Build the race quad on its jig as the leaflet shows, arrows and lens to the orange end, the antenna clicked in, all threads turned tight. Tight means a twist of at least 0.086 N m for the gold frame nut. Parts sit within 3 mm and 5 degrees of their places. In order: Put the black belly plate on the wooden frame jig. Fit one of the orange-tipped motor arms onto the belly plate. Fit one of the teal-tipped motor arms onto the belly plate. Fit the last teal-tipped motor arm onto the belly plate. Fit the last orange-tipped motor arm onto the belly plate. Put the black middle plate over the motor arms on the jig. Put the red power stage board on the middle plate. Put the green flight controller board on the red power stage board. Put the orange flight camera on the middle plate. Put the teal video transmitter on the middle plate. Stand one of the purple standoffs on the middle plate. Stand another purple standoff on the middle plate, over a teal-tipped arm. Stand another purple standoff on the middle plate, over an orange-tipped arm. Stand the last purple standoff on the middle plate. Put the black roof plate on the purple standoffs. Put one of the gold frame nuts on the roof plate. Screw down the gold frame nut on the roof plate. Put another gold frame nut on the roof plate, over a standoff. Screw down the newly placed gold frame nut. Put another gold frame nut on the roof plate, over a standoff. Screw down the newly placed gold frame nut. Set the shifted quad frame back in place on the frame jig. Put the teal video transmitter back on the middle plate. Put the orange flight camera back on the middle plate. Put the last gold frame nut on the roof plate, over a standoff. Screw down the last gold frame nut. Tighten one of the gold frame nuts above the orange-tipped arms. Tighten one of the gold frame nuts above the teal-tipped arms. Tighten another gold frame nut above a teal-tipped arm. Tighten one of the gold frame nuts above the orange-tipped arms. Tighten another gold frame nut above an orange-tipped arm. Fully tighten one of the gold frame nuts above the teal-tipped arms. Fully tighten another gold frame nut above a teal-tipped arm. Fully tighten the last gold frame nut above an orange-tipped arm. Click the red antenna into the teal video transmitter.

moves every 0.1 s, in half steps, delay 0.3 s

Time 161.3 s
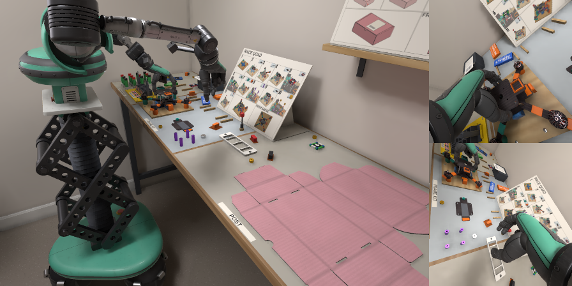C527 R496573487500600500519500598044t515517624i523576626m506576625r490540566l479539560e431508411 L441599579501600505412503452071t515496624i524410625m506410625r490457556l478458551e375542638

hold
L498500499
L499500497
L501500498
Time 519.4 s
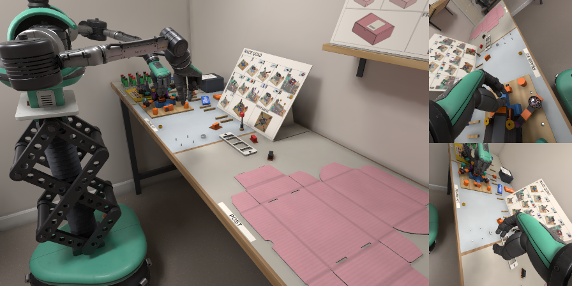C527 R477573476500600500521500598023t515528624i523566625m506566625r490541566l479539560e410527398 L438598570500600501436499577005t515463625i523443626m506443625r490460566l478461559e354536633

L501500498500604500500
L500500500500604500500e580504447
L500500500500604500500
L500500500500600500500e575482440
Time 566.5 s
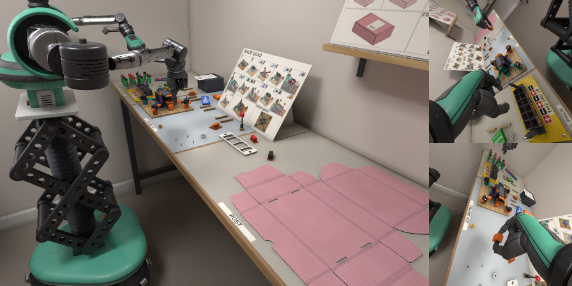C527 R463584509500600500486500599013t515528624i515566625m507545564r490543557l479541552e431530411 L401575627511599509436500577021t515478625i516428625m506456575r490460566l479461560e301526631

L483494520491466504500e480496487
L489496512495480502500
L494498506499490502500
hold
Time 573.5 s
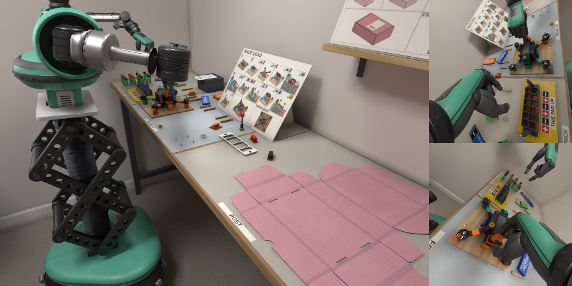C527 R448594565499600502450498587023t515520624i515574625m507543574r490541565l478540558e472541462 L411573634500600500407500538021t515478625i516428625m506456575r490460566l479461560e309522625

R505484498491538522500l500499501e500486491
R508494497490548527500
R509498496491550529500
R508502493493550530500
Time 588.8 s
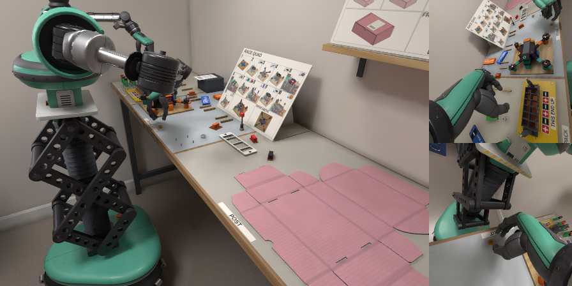C527 R444607520500600500404500526024t515527624i524566625m506566625r490540566l478539560e466541436 L411573634500600500407500538021t515478625i516428625m506456575r490460566l479461560e309522625

R505518494
R506528492
R504532493
R502528496
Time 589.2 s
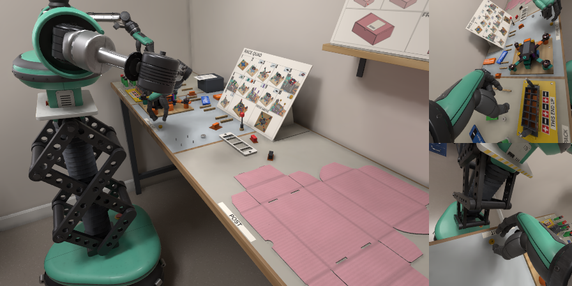C527 R444608519500600500403500526024t515527624i524566625m506566625r490540566l478539560e466541436 L411573634500600500407500538021t515478625i516428625m506456575r490460566l479461560e309522625

R500522500
hold
hold
R500500500
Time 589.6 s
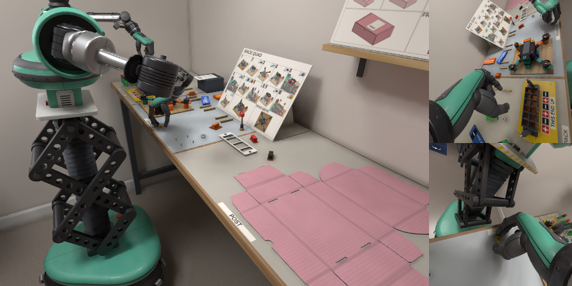C527 R445614518500600500404500526024t515527624i524566625m506566625r490540566l478539560e465543436 L411573634500600500407500538021t515478625i516428625m506456575r490460566l479461560e309522625

R500500500
hold
R500500500
R500502500
Re503496504
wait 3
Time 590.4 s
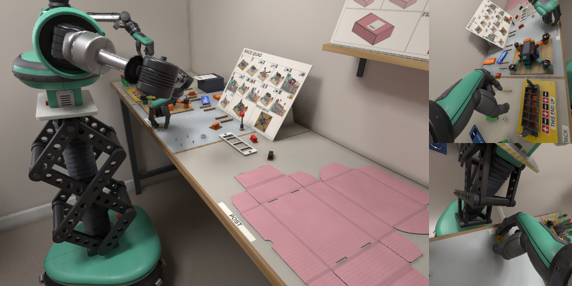C527 R445616518500600500404500526024t515527624i524566625m506566625r490540566l478539560e465544436 L411573634500600500407500538021t515478625i516428625m506456575r490460566l479461560e309522625

R500502500
hold
R500504500
hold
Rm500501500
hold
Rt500503500i500498500m500497500
Rt500505500i500496500m500495500
Rm500495500
Rt500506500i500496500m500495500
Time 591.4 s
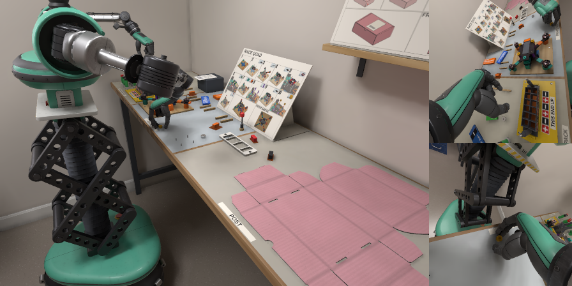C527 R445616518500600500404500526024t515527624i524566625m506566625r490540566l478539560e466543436 L410573634500600500407500538021t515478625i516428625m506456575r490460566l479461560e309522625

Rt500506499i500496500m500495500
Rt500507499i500496500m500495500
Rt500507499i500496500m500495500
Ri500495500m500495500
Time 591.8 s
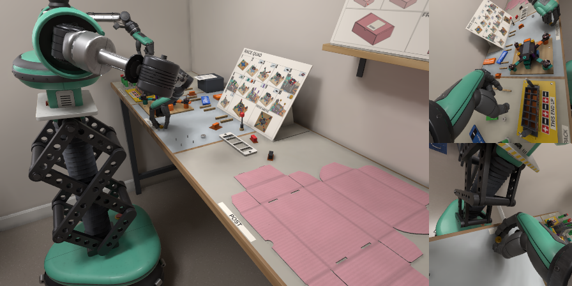C527 R445616518501600500404501526018t515529625i524562625m506561625r490540566l478539560e466543436 L411573634500600500407500538021t515478625i516428625m506456575r490460566l479461560e309522625

Rt500501500i500495500m500497500
Rt500504499i499499500m500498499
Rt500510497i499499499m500497498r500500498l501501498
Rt501514496i499497498m500496497r500500497
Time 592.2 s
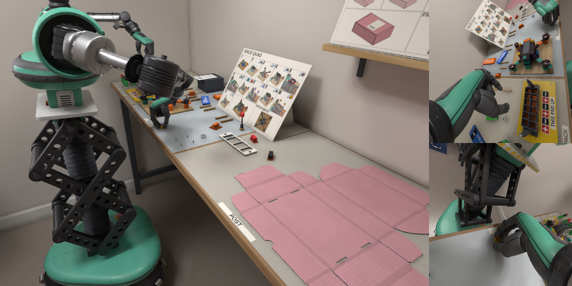C527 R445616518501600500404501526009t515532625i524557626m506555626r490540566l478539560e466543436 L411573634500600500407500538021t515478625i516428625m506456575r490460566l479461560e309522625

Rt501514496r500500497l501500497
Ri499495498m499494497r500500497l501500497
Rr500500497
Rr500500497l500500498
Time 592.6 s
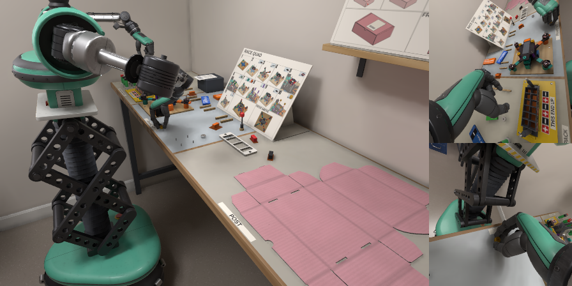C527 R445616518500600500404500526007t515533624i524557625m507555625r490540564l479539558e466543436 L411573634500600500407500538021t515478625i516428625m506456575r490460566l479461560e309522625

Rm500495498r500500497l500500498
R498502499
R498494499r500501497l500501498
R498482499
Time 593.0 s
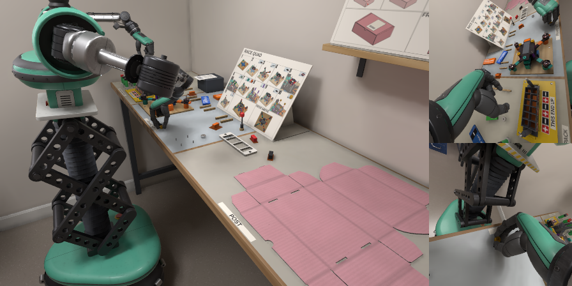C527 R445616518500600500404500526007t516534624i524557625m506554625r490540561l479539555e466543436 L411573634500600500407500538021t515478625i516428625m506456575r490460566l479461560e309522625

R499458502
R498438508i499494498r500501499l500501499
R494424529
R487422554e521476545
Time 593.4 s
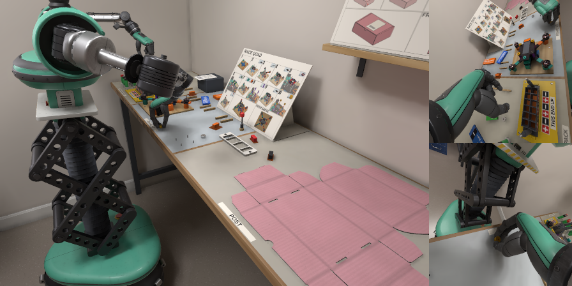C527 R445614518500600500404500526007t516534624i524557625m506555625r490541558l479540553e466543436 L411573634500600500407500538021t515478625i516428625m506456575r490460566l479461560e309522625

R479436584r499501499l500501499e530480577
R475454604e530490602
R472466614500498500500e524498614
R473468615e513496617
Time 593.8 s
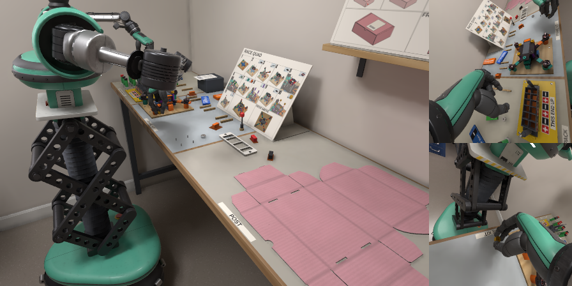C527 R444599524500600500404500526006t516534624i524557625m506555625r490541557l478541552e468539440 L411573634500600500407500538021t515478625i516428625m506456575r490460566l479461560e309522625

R472468614e502492616
R472468614502500501500e493490616
R473470612e484490611
R474474606e477490603
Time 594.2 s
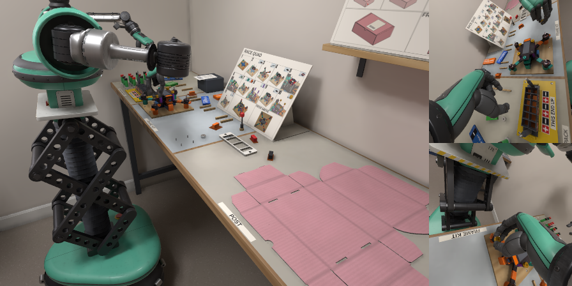C527 R438591548500600499403501525006t516534624i524557625m506555625r490542556l478542551e473537463 L411573634500600500407500538021t515478625i516428625m506456575r490460566l479461560e309522625

R478484590e473494590
R484498569e474500570
R492520541e482510543
R497540519e490518519
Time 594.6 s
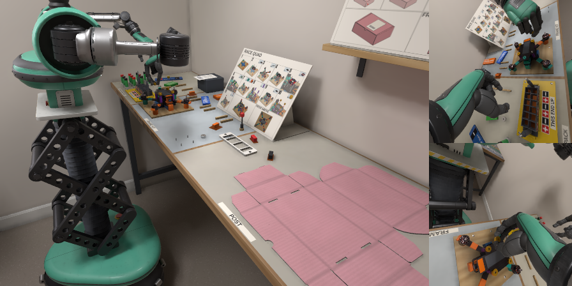C527 R432584571500600499403500525006t516534624i524557625m506555625r490542556l478542551e470535487 L411573634500600500407500538021t515478625i516428625m506456575r490460566l479461560e309522625

R502540505
R502526501
R500512500500498500500
R500504500
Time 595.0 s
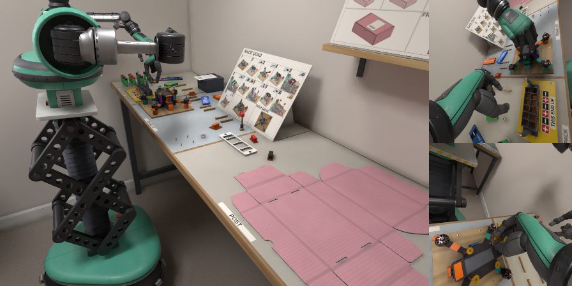C527 R430588582500600499403500525006t516534624i524557625m506555625r490542556l478542551e466536497 L410573634500600500407500538021t515478625i516428625m506456575r490460566l479461560e309522625

hold
hold
R502504496504500500500
R502508496508500502500
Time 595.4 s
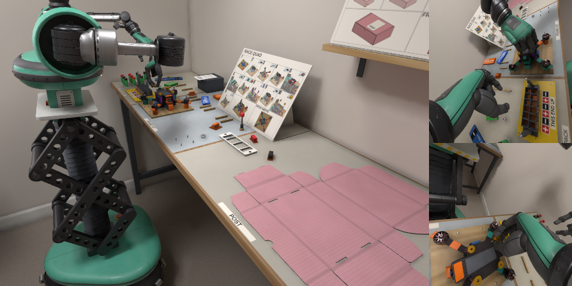C527 R430592582500600500403500524006t516534624i524557625m506555625r490542556l478542551e465538498 L411573634500600500407500538021t515478625i516428625m506456575r490460566l479461560e309522625

R502510496508500502500
R502510496505500503500
R501508498504500502500
R500502500
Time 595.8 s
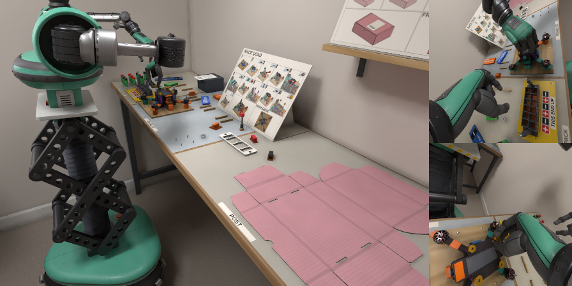C527 R430593582499600502403499524006t516534624i524557625m506555625r490542556l478542551e466539496 L411573634500600500407500538021t515478625i516428625m506456575r490460566l479461560e309522625

hold
hold
R500502500
R500506500
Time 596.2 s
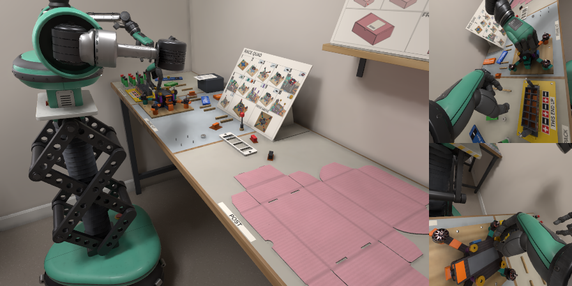C527 R430594582498600505403497524006t516534624i524557625m506555625r490542556l478542551e466541494 L411573634500600500407500538021t515478625i516428625m506456575r490460566l479461560e309522625

R500510500
R500508500
R500504500
hold
hold
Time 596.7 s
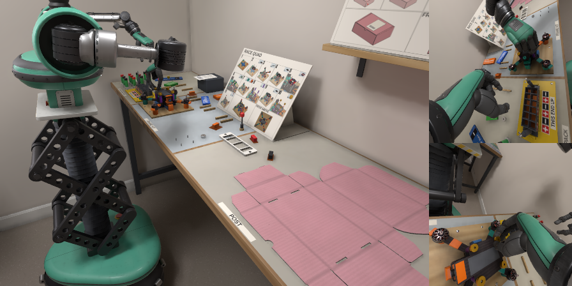C527 R430595582498600505403497524006t516534624i524557625m506555625r490542556l478542551e466541495 L411573634500600500407500538021t515478625i516428625m506456575r490460566l479461560e309522625

R499500502494520499500
R500500504488544496500
R503500504492570498500e520472463
R504500500498588499500
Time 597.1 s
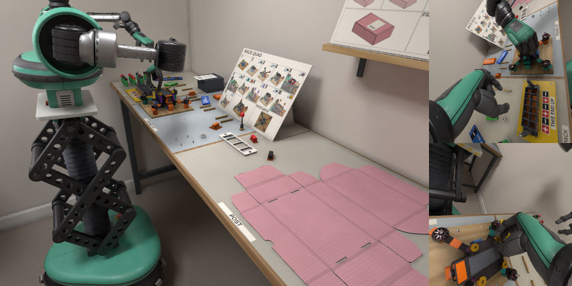C527 R430596582498600505403497524006t516534624i524557625m506555625r490542556l478542551e466542495 L411573634500600500407500538021t515478625i516428625m506456575r490460566l479461560e309522625

R504498497500590500500
R504498497502582501500
R503500499502578501500
R503500499500576500500e503474490
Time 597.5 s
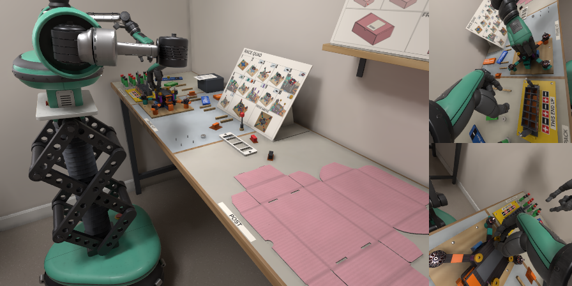C527 R430596582501600500425501566006t516535624i524557625m506555625r490542556l478542551e469537488 L411573634500600500407500538021t515478625i516428625m506456575r490460566l479461560e309522625

R503500499500578500500
R503500499500586500500
R502500496500594500500
R502500496501598498500
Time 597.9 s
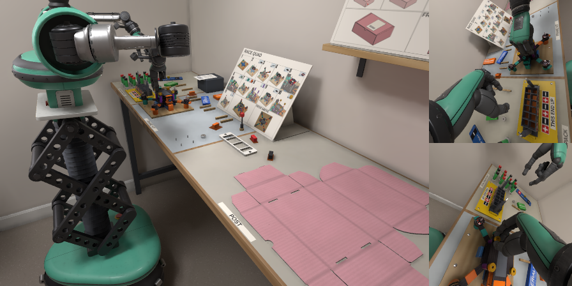C527 R431596582500600499474501596006t516535624i524557625m506555625r490542556l478542551e471529483 L410573634500600500407500538021t515478625i516428625m506456575r490460566l479461560e309522625

R501500498501600498500t499510497i498492497r500501500e477518565
R501500498500602500500
R502500496500600500500
R500500496501584498500e462520564
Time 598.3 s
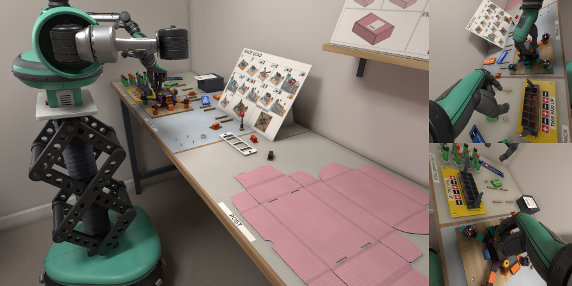C527 R431596581500600500539500592006t516535624i525558625m506555625r490542556l478542551e469532489 L410573634500600500407500538021t515478625i516428625m506456575r490460566l479461560e309522625

R500500496499562497500
R500500496498536499500
hold
hold
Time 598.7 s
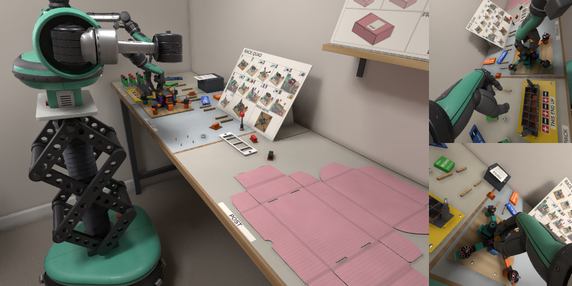C527 R430596581500600501589500546006t515534624i525557625m506554625r490543556l478542551e462537503 L410573634500600500407500538021t515478625i516428625m506456575r490460566l479461560e309522625

R502498501t500510497i498494498m500496498
R503498504500496500500t500504499i499497499m500498499
R501498503500476500500t500499500i500501500m500501500
R501498503500452500500m500501500
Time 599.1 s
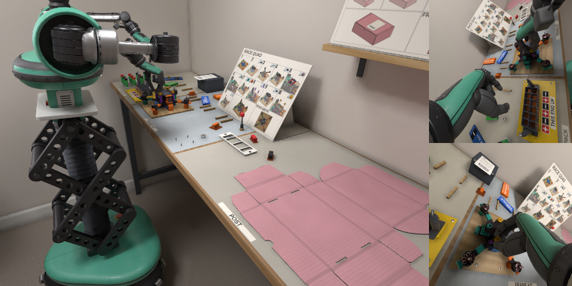C527 R430596581500600500595500530006t515534624i525557625m506554625r490543556l478542551e460539507 L411573634500600500407500538021t515478625i516428625m506456575r490460566l479461560e309522625

R502498501500422500500t500499500i500502500m500502500e537472443
R503498499500400500500t500499500i500503500m500502500
R501498498499390502500t500497500i500505500m500505500e539472417
R501498498499390502500t499495499i500506500m500509500r500500503l500500503
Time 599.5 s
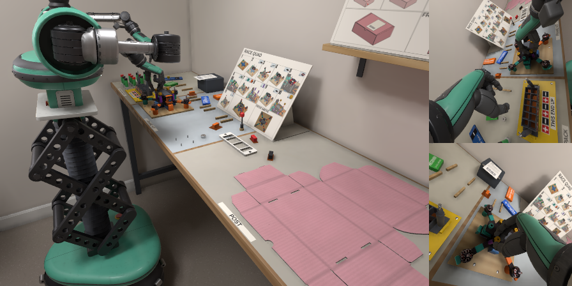C527 R430596582500600500589500546009t516532625i524558625m506555625r490543556l478542551e462537504 L411573634500600500407500538021t515478625i516428625m506456575r490460566l479461560e309522625

R500498500502398501500t499497499r500499504l501498505e521474443
R500500500502406501500r500498507l501497506e511464465
R500498500501414503500t500501500r500499504l500499503
R501494503501420503500r500500503l500500502
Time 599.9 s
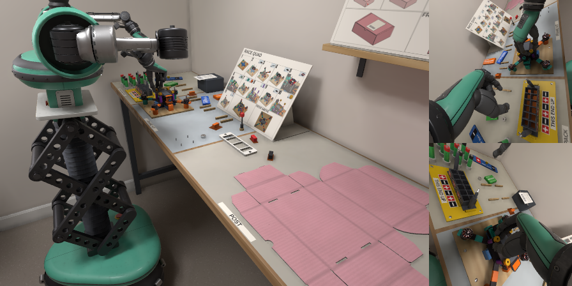C527 R431596581501600499532501595018t515529625i524563625m506561625r490543557l478542552e470531488 L411573634500600500407500538021t515478625i516428625m506456575r490460566l479461560e309522625

R501498503501424503500i499500500r500500502l500500502
R499498502500422500500r500500502l501499502e496552512
R498500499500414500500e488578523
R498500499499406502500r500499501l501500501
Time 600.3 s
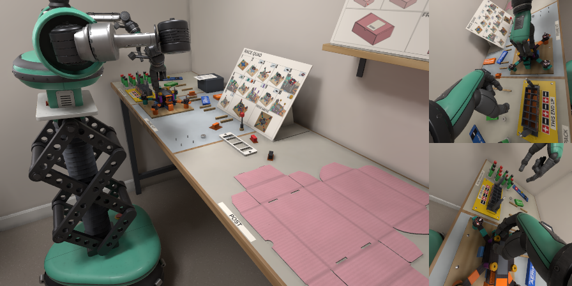C527 R431596581501600499468501595022t515528624i524565625m506565625r490541563l478540557e471526484 L411573634500600500407500538021t515478625i516428625m506456575r490460566l479461560e309522625

R498500499501398503500r500499501
R497500501502392501500
R497500501501388498500e449502597
R497500501501390498500
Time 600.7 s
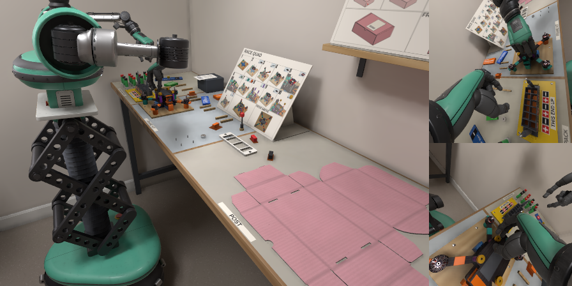C527 R431596581500600499419501559022t515528624i523565625m506566625r490541565l479539559e469539489 L411573634500600500407500538021t515478625i516428625m506456575r490460566l479461560e309522625

R497500501498410499500
R498500499498436499500
R501500498499464497500
hold
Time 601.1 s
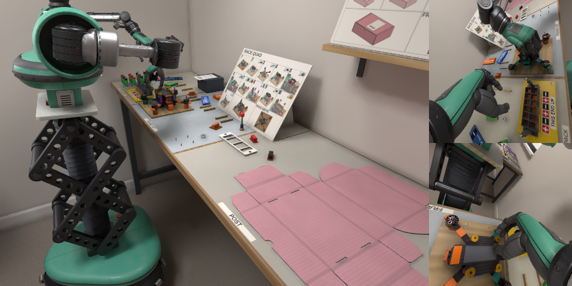C527 R430596582499600501402500482022t515528624i523565625m506566625r490540566l479539560e459541507 L411573634500600500407500538021t515478625i516428625m506456575r490460566l479461560e309522625

hold
hold
hold
hold
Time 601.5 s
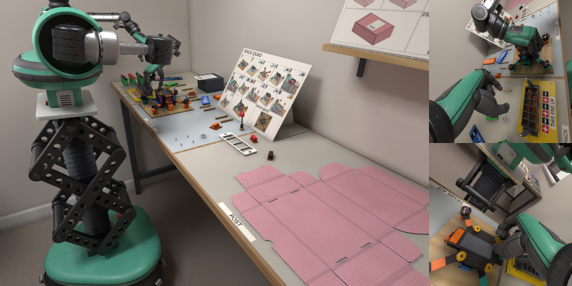C527 R430596582499600500412499453022t515528624i523565625m506566625r490540566l479539560e452541515 L411573634500600500407500538021t515478625i516428625m506456575r490460566l479461560e309522625

R499500502t500504500i500496500m500495500
R497502501e501492498
Rt500504500i500496500m500495500
Rt500499500i500496500m500495500
Ri500496500
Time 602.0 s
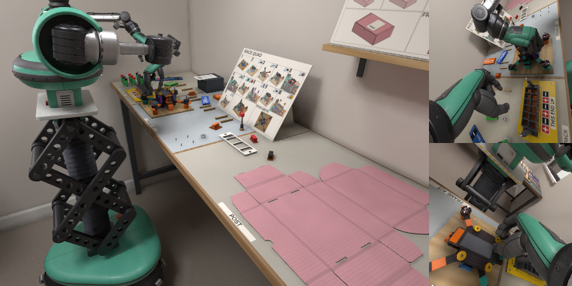C527 R430596582500600500411500454018t515530624i523563625m506563625r490540566l479539560e452540515 L411573634500600500407500538021t515478625i516428625m506456575r490460566l479461560e309522625

R500500500500504500500t500503499i500500499m500499499
R500500500500522500500t501509498i500499499m500498498r500500499l500500499
R501498498500544500500t501513497i499497499m500496498r500500497l500500497
R501498498500572500500
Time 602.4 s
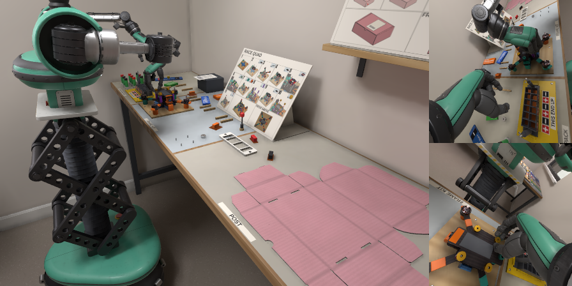C527 R430596582500600500411500454013t515530624i523558625m506557625r490540566l479539560e453539515 L411573634500600500407500538021t515478625i516428625m506456575r490460566l479461560e309522625

R501500498500594500500i499495499r500500497l501500497e555508416
R501500498503604499500m499496498r500500497
R501498498503606499500l501501498
R503498499502606501500t502509497i499495498r500500497l500500498e539480417
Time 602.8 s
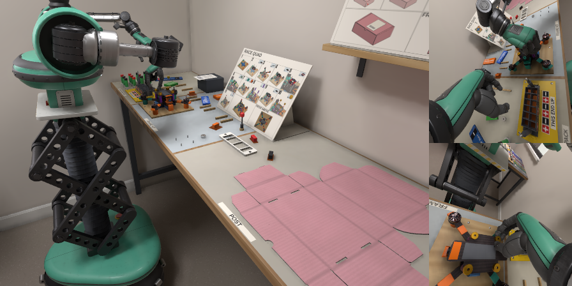C527 R430596582500600499400500492008t515535624i523559625m507556624r490540563l479539557e458541508 L411574634500600500407500538021t515478625i516428625m506456575r490460566l479461560e309522625

R503498499502602501500l500500498
R503498499502592501500r500501497l500500498
R500498500502584501500
R500500500500580500500e506474485
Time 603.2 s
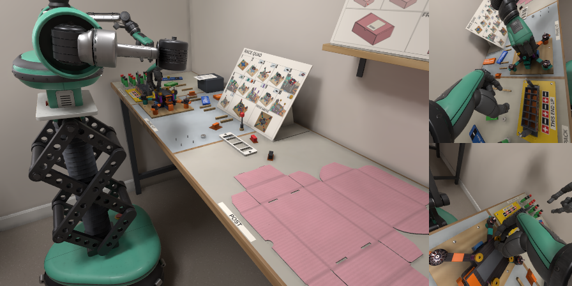C527 R430596582501600499424501564007t515535624i523559625m506556624r490540560l479540554e468540490 L411574634500600500407500538021t515478625i516428625m506456575r490460566l479461560e309522625

R498500499500580500500r500501499l500501499
R500500500500582500500
R500498500500590500500
R500498500501600498500t501509498i499494498r499501499l500501499
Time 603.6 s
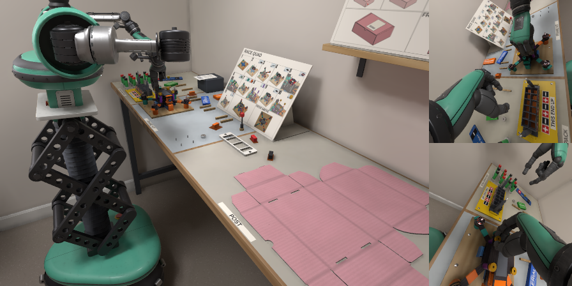C527 R430596581500600499475501597007t515535623i523559625m506556624r490541557l479540552e471532483 L411573634500600500407500538021t515478625i516428625m506456575r490460566l479461560e309522625

R499500502501604498500
R499500502501606498500e465524579
R499498502500594500500
R498498499498574499500
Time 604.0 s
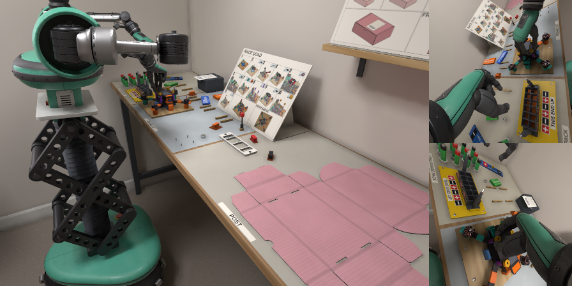C527 R430596581500600500541500591007t515535624i523559625m506556624r490542556l478541551e470535487 L411573634500600500407500538021t515478625i516428625m506456575r490460566l479461560e309522625

R498500499498546499500
hold
R501498498498504499500
Rt502506498i500497499m500498500r500501500
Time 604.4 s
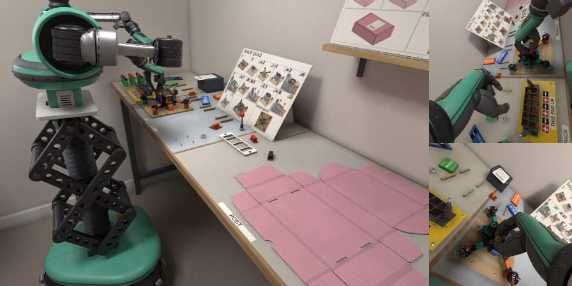C527 R430596582500600500586500550007t515535624i523558625m506556624r490542556l478542551e463540501 L411574634500600500407500538021t515478625i516428625m506456575r490460566l479461560e309522625

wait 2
Rt500503499i499498499m500499499
Rt499500500i499500500m500500499r500499500
Rt500499500i500501500m500501500
Rt500499500i500502500m500502500
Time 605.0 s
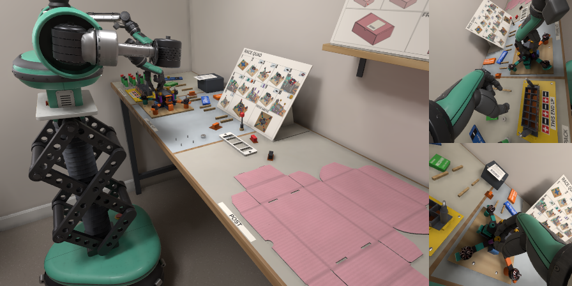C527 R430596582500600500588500547008t515534624i524559625m506556625r490543556l478542551e462541503 L411573634500600500407500538021t515478625i516428625m506456575r490460566l479461560e309522625

Rt500498500i500502500m500503500
Rt500497500i500503500m500504500
Rt500496500i500504500m500506500r500498502l500499501
Rr500499506l501498505
Rt501498500r500500505l500499504
Rm500502501r500500503l501498504
